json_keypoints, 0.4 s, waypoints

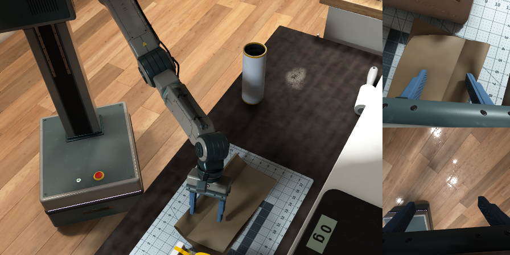R 685 -464 128, 0 0 -100, 0 -100 0, 110. L 811 406 41, 32 -19 -93, -55 -84 -2, 68. Camera 1461 293 1141, -66 10 -75, 22 97 -6
{"right": {"points": [685.0, -463.9, 248.2, 684.7, -399.0, 128.1, 684.8, -529.0, 128.3]}, "left": {"points": [772.1, 429.3, 151.7, 787.0, 369.9, 39.6, 835.1, 443.1, 41.4]}}

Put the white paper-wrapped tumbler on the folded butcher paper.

{"right": {"points": [684.8, -464.3, 247.7, 684.7, -399.4, 127.6, 684.7, -529.4, 127.8]}, "left": {"points": [770.4, 428.7, 160.8, 785.0, 369.4, 48.6, 833.2, 442.5, 50.4]}}
